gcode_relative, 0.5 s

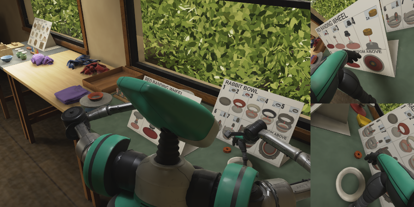R 577 -102 872, 3 2 -100, 86 52 3, 96, tips 15 -22 117, 21 116 118, 4 116 119, -13 117 116, -28 114 95. L 513 216 966, 1 0 -100, -96 -29 -1, 96, tips 15 17 121, 21 -110 122, 4 -110 124, -13 -111 119, -28 -107 101. Base. Camera -573 -326 1713, 78 43 -45, 45 -89 -6

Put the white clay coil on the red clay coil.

T1 G91 G1 X-1.1 Y2.2 Z-35.5
